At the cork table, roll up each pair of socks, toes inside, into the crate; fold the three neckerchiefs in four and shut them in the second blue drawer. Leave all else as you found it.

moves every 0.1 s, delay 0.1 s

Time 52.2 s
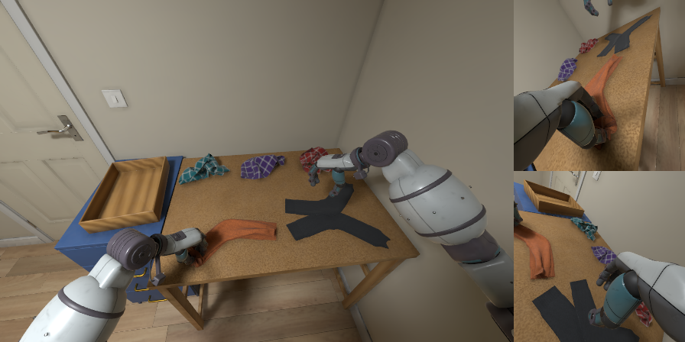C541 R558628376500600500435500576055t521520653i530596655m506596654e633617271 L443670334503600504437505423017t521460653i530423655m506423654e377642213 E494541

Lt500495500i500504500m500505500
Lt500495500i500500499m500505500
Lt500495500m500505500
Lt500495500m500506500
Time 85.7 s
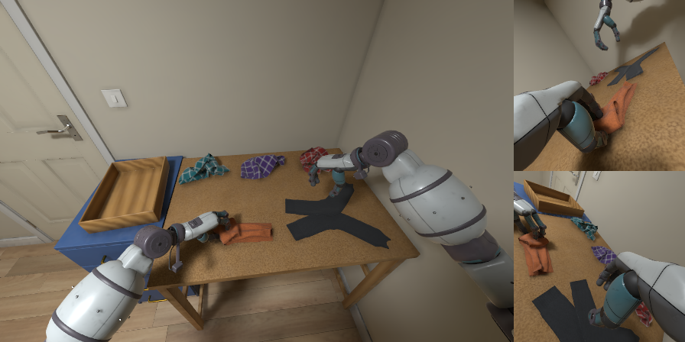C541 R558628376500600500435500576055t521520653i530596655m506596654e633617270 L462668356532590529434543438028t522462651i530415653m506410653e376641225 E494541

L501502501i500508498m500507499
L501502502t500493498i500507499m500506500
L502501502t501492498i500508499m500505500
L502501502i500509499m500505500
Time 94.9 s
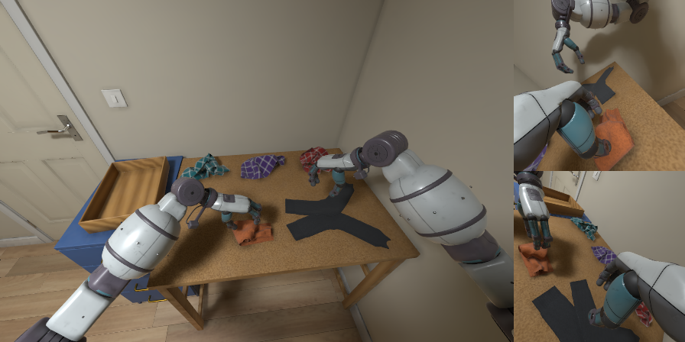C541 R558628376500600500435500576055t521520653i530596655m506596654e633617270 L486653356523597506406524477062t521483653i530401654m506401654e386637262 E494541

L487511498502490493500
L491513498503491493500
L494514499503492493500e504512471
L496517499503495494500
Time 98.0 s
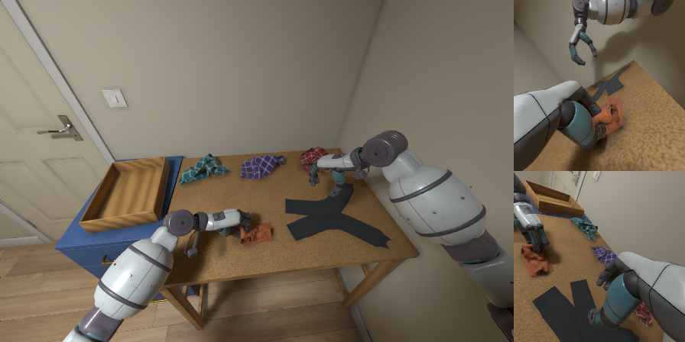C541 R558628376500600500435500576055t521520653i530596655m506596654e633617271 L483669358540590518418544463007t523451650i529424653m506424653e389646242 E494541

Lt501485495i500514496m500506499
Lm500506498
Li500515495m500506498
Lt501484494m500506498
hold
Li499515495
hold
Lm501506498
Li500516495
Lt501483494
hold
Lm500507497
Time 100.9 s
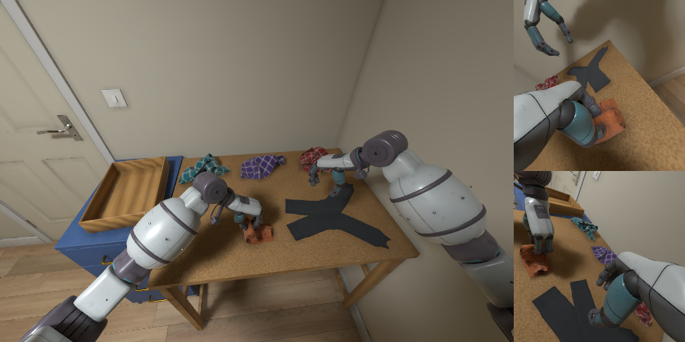C541 R558628376500600500435500576055t521520653i530596655m506596654e633617271 L491660358495600500404495474005t523452651i530426654m506427653e393635273 E494541

L518497501495506514500
L518497501496506514500
L518500501497506515500
L519503501498506515500
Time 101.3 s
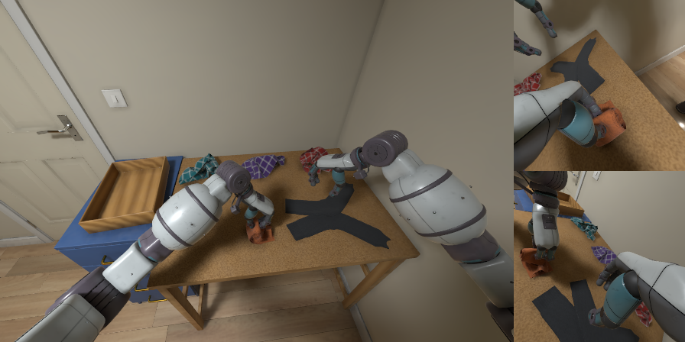C541 R558628376500600500435500576055t521520653i530596655m506596654e633617270 L497659358476597496405475483005t523452651i530426654m506427653e402630287 E494541

L520505500498506515500
L520508500498506515500
L520510500498506515500e527483527
L519511500499506514500e523478528
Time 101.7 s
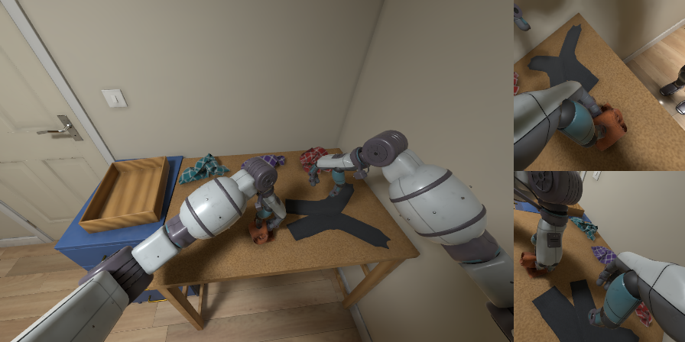C541 R558628376500600500435500576055t521520653i530596655m506596654e633617271 L504661358455589496411455492005t523452651i530426654m506427653e414625298 E494541

L515509501499505511500e518479524
L511507500499504508500e514485517
L505504500e507492509
hold
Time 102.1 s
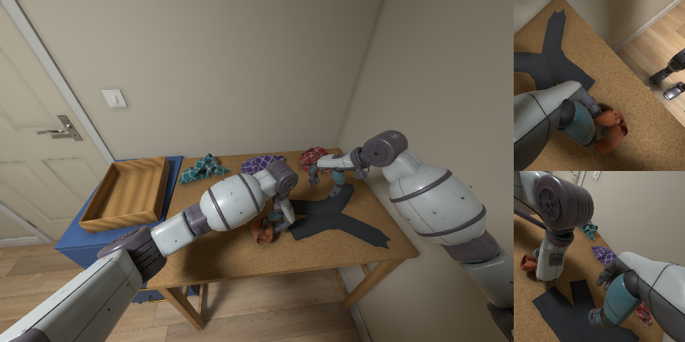C541 R558628376500600500435500576055t521520653i530596655m506596654e633617270 L509664358442581498419441498005t524452651i530426654m506427653e422617307 E494541

hold
L500501500
hold
hold
L500501500
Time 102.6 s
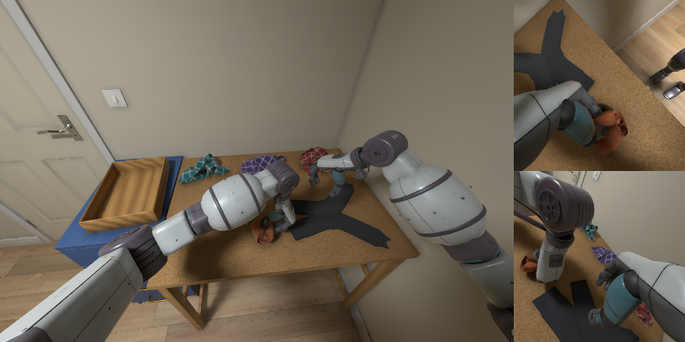C541 R558628376500600500435500576055t521520653i530596655m506596654e633617271 L510664358442581498419442498005t524452651i530426654m506427653e423617308 E494541

L501502500
hold
hold
hold
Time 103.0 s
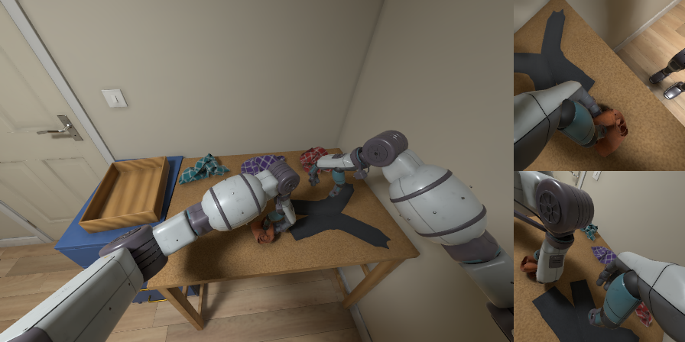C541 R558628376500600500435500576055t521520653i530596655m506596654e633617270 L510665358442581498419442498005t524452651i530426654m506427653e423617308 E494541

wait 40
L500499500500499497500
L501499501500499494500t500482493
L501498501501498490500t500487496i500511497m500504499
L503498501501498488500t498499500i500503499m500499500
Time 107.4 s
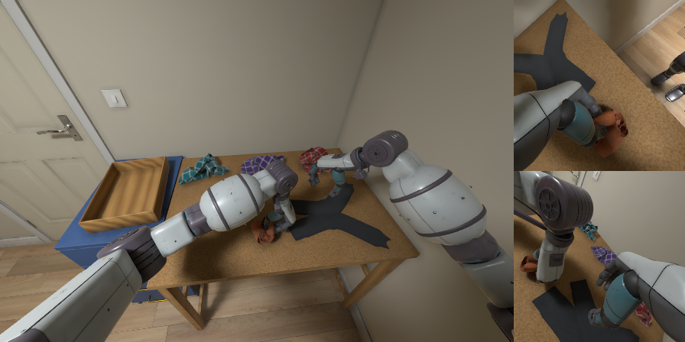C541 R558628376500600500435500576055t521520653i530596655m506596654e633617270 L510665358445584498416445497005t524452651i530426654m506427653e422618307 E494541

L503498500501498487500t498511502i500495501m500493502
L503499500501499487500t498507501i500498500m500496501
L504499500501500487500t498510501i500494500m500494501
L504500500501500487500i500498500m500499500
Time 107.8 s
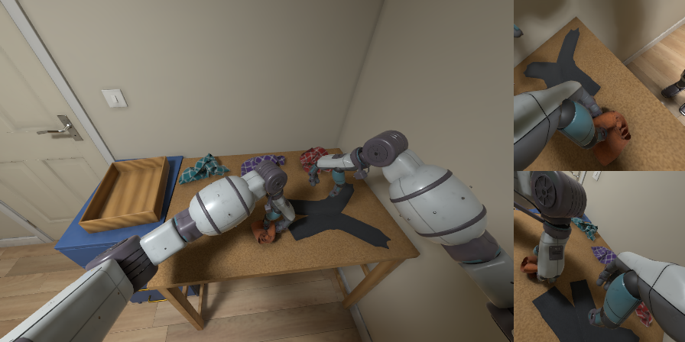C541 R558628376500600500435500576055t521520653i530596655m506596654e633617270 L512664359461592498408461495017t522460653i530423655m506422655e416622302 E494541

L504500500501499487500t499508501i500496500m500496500
L503500500501499486500i500499500m500499499
L502500500501499486500t499507500i500496500m500496500
L501500500501499487500t500503500i500498500m500499500
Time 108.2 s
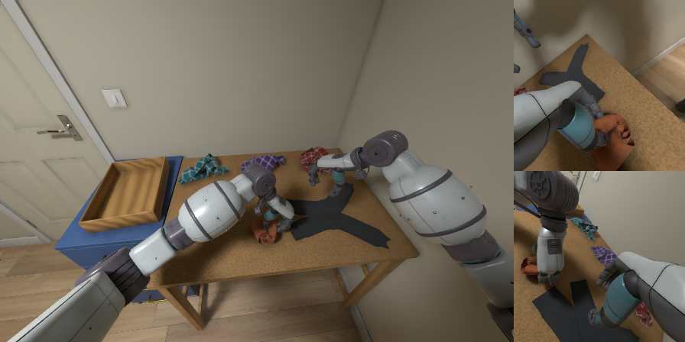C541 R558628376500600500435500576055t521520653i530596655m506596654e633617270 L515664359478598499403478493028t521468654i530420654m506419654e412626296 E494541

L501499500501499489500t500505499i500495500m500496500
L498499500501499492500t500502499i500498500m500498500
L496497500500499495500t500504499i500495500m500495500
L495494500500499497500t500502500i500498500m500497500
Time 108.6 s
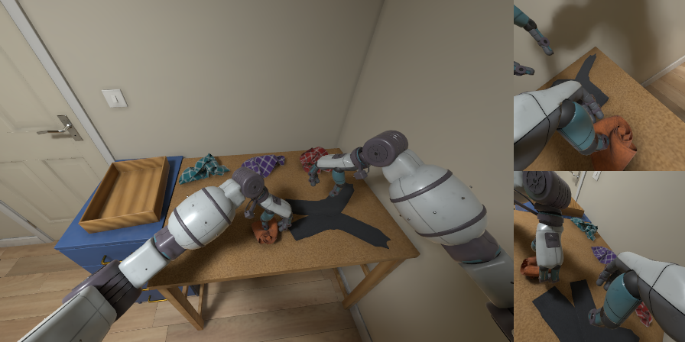C541 R558628376500600500435500576055t521520653i530596655m506596654e633617270 L516664359494600500401494492037t521473653i530415654m506416654e408630290 E494541

L492490500500498498500t500505500i500495500m500494500
L490489499500498498500t501503500i500497500m500497500
L486487499500498498500t501503500i500494500m500494500
L486486499500499498500t500499500i500497500m500498500
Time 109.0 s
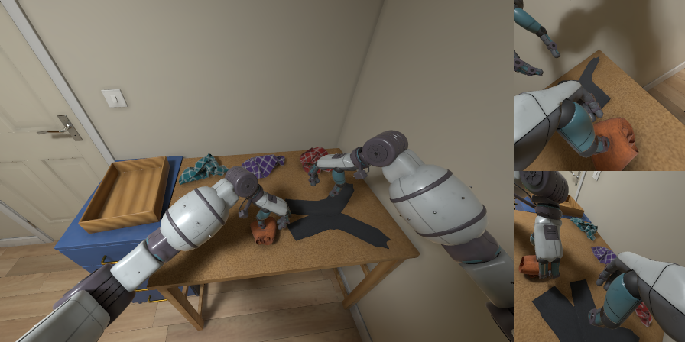C541 R558628376500600500435500576055t521520653i530596655m506596654e633617270 L513660359497600500401497489046t521477653i530411655m506411654e404630288 E494541

L487488499500499499500t500502500i500495500m500495500
L491491499500499499500t500505500i500493500m500493500
L495495500t500509500i500490500m500490500
Lt500511500i500489500m500489500
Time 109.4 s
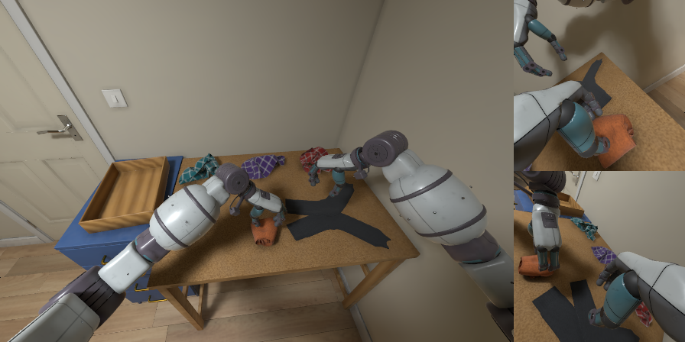C541 R558628376500600500435500576055t521520653i530596655m506596654e633617270 L508655358500600500401500488053t521479653i530405655m506405654e400629287 E494541

Lt500512500i500489500m500489500
Lt500512500i500489500m500489500
Lt500510500i500490500m500490500
hold
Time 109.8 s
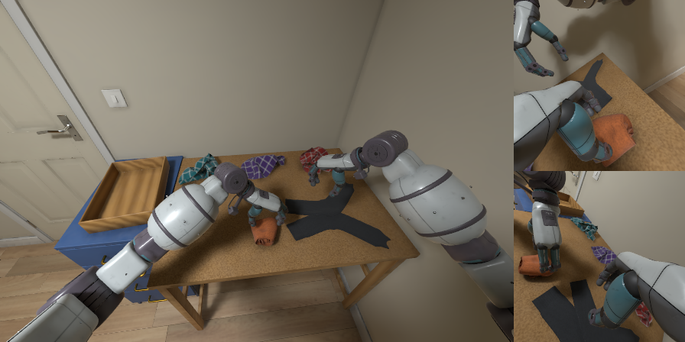C541 R558628376500600500435500576055t521520653i530596655m506596654e633617270 L507655358500600500401500488080t521492653i530391655m506392654e399629287 E494541

hold
L500499500
hold
hold
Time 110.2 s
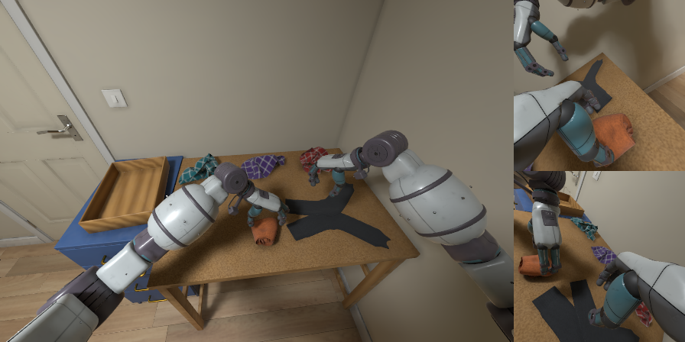C541 R558628376500600500435500576055t521520653i530596655m506596654e633617270 L507655358500600500401500488093t521498653i530385655m506385654e399629287 E494541

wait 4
L499502499
L498504498t500501500
L497507496t500504500i500496500m500496500
L497510496t500501500i500499500m500499500
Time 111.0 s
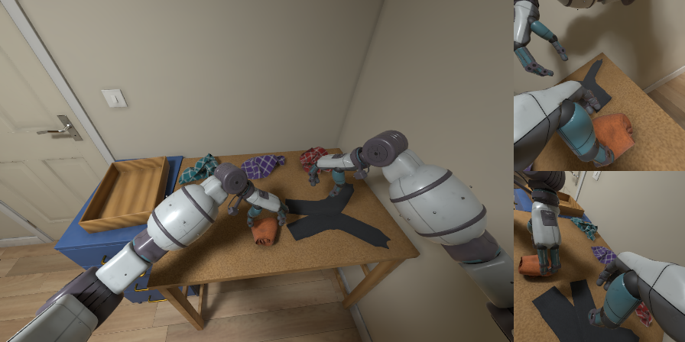C541 R558628376500600500435500576055t521520653i530596655m506596654e633617270 L507655358500600500401500488093t521499653i530385655m506385654e399629286 E494541

L498512497t500503500i500497500m500497500
L499513498t500505500i500495500m500495500
L499514500t500507500i500493500m500493500
L499517500
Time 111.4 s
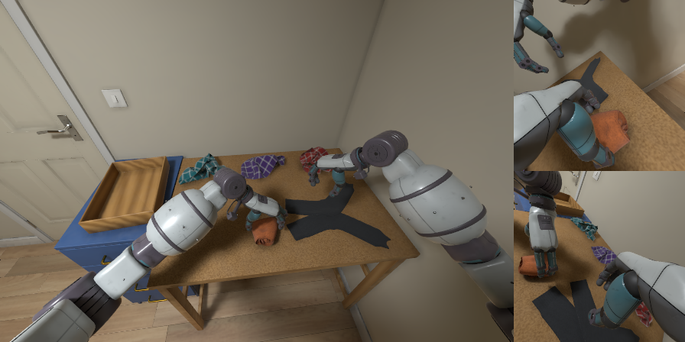C541 R558628376500600500435500576055t521520653i530596655m506596654e633617270 L506660357500600500401500488101t521503653i530381655m506382655e398630284 E494541

L500519500
L500520499
L500516500
L500512500
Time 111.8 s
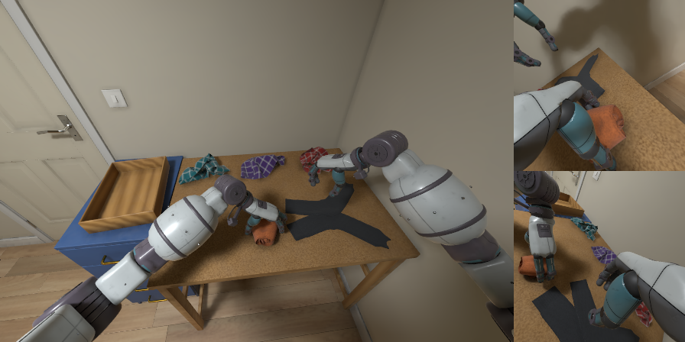C541 R558628376500600500435500576055t521520653i530596655m506596654e633617270 L506667357500600500401500488111t521508653i530376655m506376654e399632281 E494541

L500506500
hold
L500501500
hold
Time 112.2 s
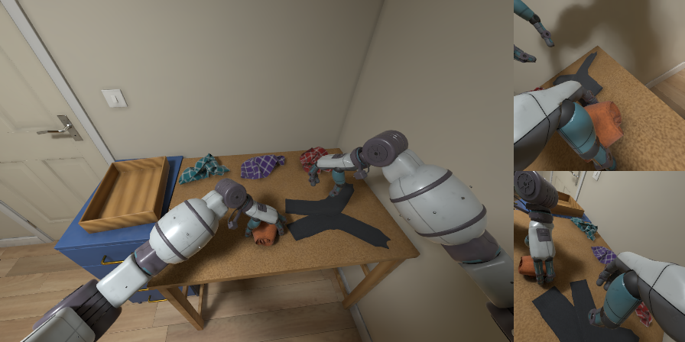C541 R558628376500600500435500576055t521520653i530596655m506596654e633617271 L506670357500600500401500488111t521508653i530376655m506376654e399633281 E494541

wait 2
Lt500495500i500503500m500504500
Lt500497501i500501500m500501500
Lt500493501i499503500m500503500
Lt500492502i499504501m500504501
Lt500492501
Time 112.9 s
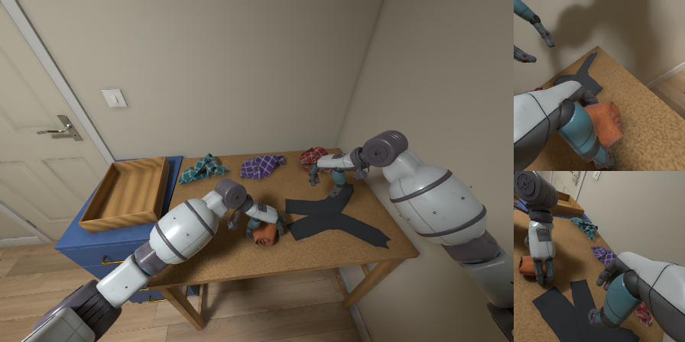C541 R558628376500600500435500576055t521520653i530596655m506596654e633617270 L506670357500600500401500488106t521504654i530378655m506377654e399633280 E494541

Lm500504500
Lt500498500m500503500
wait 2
Li500501500m500502500
hold
Lt500499500
hold
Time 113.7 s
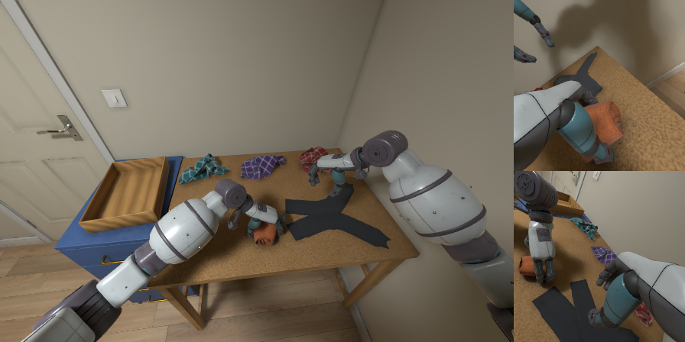C541 R558628376500600500435500576055t521520653i530596655m506596654e633617270 L506670357500600500401500488093t521495655i529384656m506380654e399633280 E494541

hold
Li500501500
Lm500503501
hold
hold
Lm500502500
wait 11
L500500500500500500500t500493500i500504500m500505500
L500499501t501483500i500510501m500508500
Lt501479500i500513501m500509500
Lt501480499i500513500m500509500
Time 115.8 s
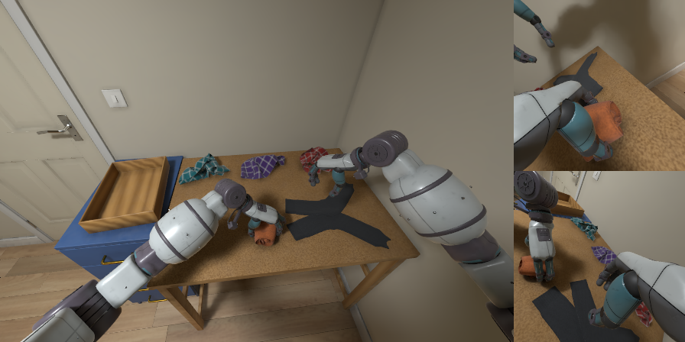C541 R558628376500600500435500576055t521520653i530596655m506596654e633617270 L506670357500600500401501488077t522486655i529391656m506386655e399633280 E494541

Lt501485497i500512498m500509499
L500500500500500499500t501484496i500515497m500514499
Lt500488496i500514497m500516499
Lt499496499i500508499
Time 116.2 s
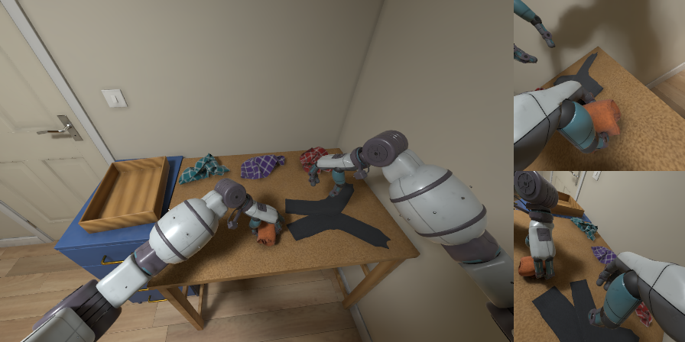C541 R558628376500600500435500576055t521520653i530596655m506596654e633617270 L506670357501600500401501488042t523466652i529407654m506399654e399633280 E494541

Lt499501500m500508500
Lt499504501
Lt499508501i501497500m500500501
Lt499512502i501494501m500496501
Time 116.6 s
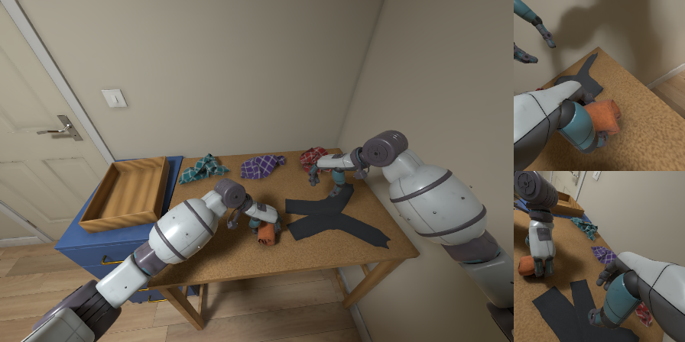C541 R558628376500600500435500576055t521520653i530596655m506596654e633617270 L506670357501600500401501488035t522466652i529412654m506409654e399633280 E494541

Lt499512502i501493501
Lt500509501m500496500
Lt500504500i500498500
Lm500499500
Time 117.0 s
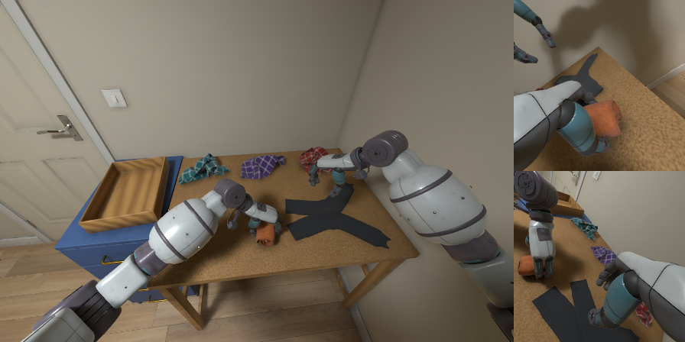C541 R558628376500600500435500576055t521520653i530596655m506596654e633617270 L506670357501600500401501488053t521478654i530405655m506405654e399633280 E494541

hold
Lt500495500i500504500m500504500
Li500505500m500505500
Lt500499500i500501500m500501500
Lt501492499i500505499m500503499
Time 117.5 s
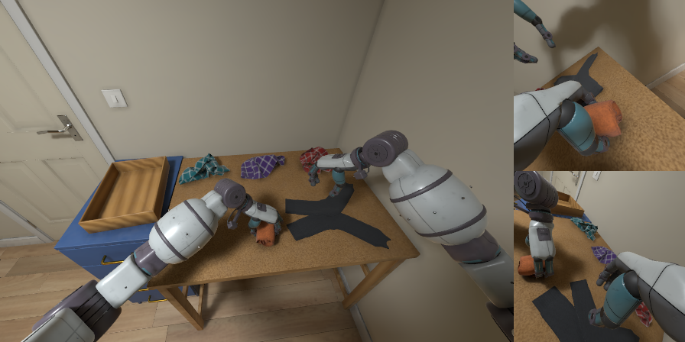C541 R558628376500600500435500576055t521520653i530596655m506596654e633617270 L506670357501600500401501488047t521475653i530408655m506408654e399633280 E494541

Lt501484497i500510498m500505499
hold
Lt501481495i499513497m500507498
Lt501484496i499512498m500508499
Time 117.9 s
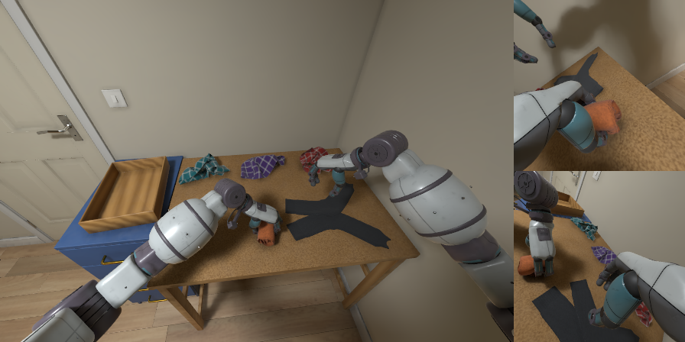C541 R558628376500600500435500576055t521520653i530596655m506596654e633617270 L506670357501600500401501488028t522462651i530417653m506412654e399633280 E494541

Lt501485496i500511498m500508499
Lt501488497i500509498m500506499
Lt501488497i500510498m500506499
hold
Lt501491497i500509498
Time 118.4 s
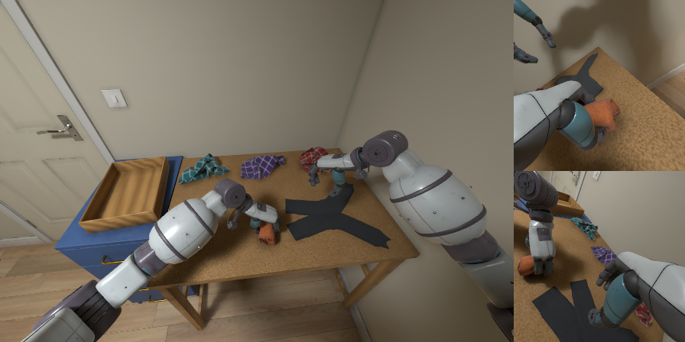C541 R558628376500600500435500576055t521520653i530596655m506596654e633617270 L506670357501600500401501488013t523454650i530422653m506419653e399633280 E494541

Lt500493498i500508498
Lt500496499i500505499m500503500
Lt499498500i500503499m500502500
Lt499500501i500502500
Lt499501501i500502500m500501500
Lt499501500i500501500
Lt500501500
Lt500501500i500500501
Lt500501501m500500501
Lt500501501
Li500500499
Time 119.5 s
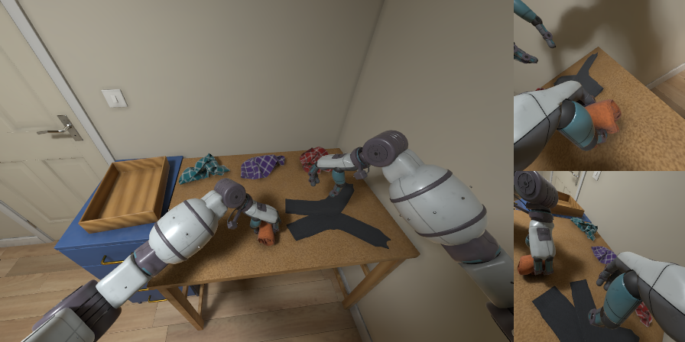C541 R558628376500600500435500576055t521520653i530596655m506596654e633617270 L506670357501600500401501488020t522461653i530422655m505420654e399633280 E494541

Lm501502500
Lt500499500i500501500
L499495500
L498486500500499501500
L496475501500498501500
